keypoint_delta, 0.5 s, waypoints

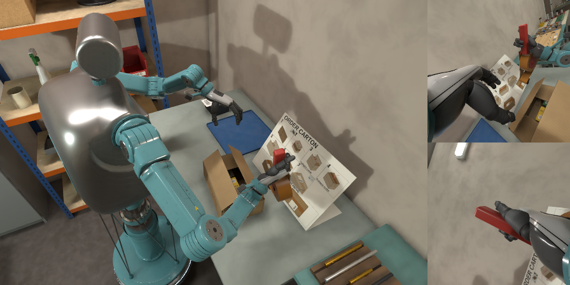R 205 635 632, 7 -63 78, 96 -18 -23, 0, tips 66 96 79, 22 45 78, 5 45 70. L 39 677 815, 18 95 -27, -96 23 18, 74, tips 15 -2 124, 22 -91 125, 4 -91 125. Base. Camera 1795, -1 70 72, 100 2 0

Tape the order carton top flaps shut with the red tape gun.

R489571398494487490494489491t498500501i500499494m500501494 L499597500506464406518470464t500501500i500500500m500501500 B500500500
